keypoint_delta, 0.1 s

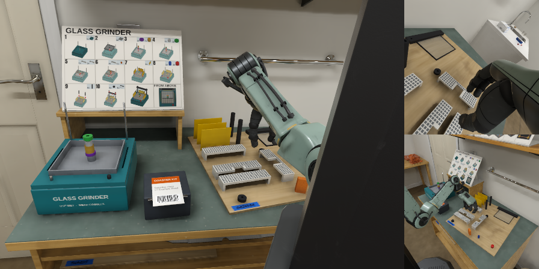R 214 366 725, 0 100 0, 90 0 43, 50, tips 19 21 149, 31 90 150, 8 90 150, -13 48 80. Base. Camera 509, 2 44 90, 100 -5 0

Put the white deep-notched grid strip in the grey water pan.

R551520507494501505508500496t500499500i500500500m500501500r500500500 B500500500
